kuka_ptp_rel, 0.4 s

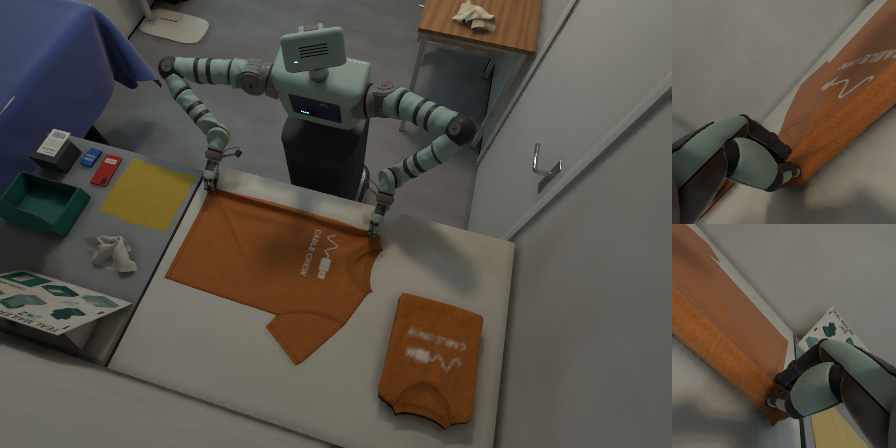R joints 23 94 -38 141 16 -64 114, 460 -309 29, 41 0 -91, 91 0 41, 0, tips 13 30 104, 18 41 105, 3 40 105. L joints -56 127 31 137 6 -65 148, 457 309 30, 41 0 -91, -91 0 -41, 0, tips 15 -34 104, 18 -47 106, 4 -45 105. Torso joints 157. Base. Camera 1034 333 1315, -40 -11 -91, -28 96 1

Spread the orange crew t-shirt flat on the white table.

R: PTP_REL {A1 -1.16, A2 -0.75, A3 -0.44, A4 -0.41, A5 -2.28, A6 0.38, A7 0.81}
L: PTP_REL {A1 -2.28, A2 0.80, A3 0.66, A4 -0.47, A5 -1.10, A6 -0.86, A7 1.43}
SET_torso({t1 2.5})
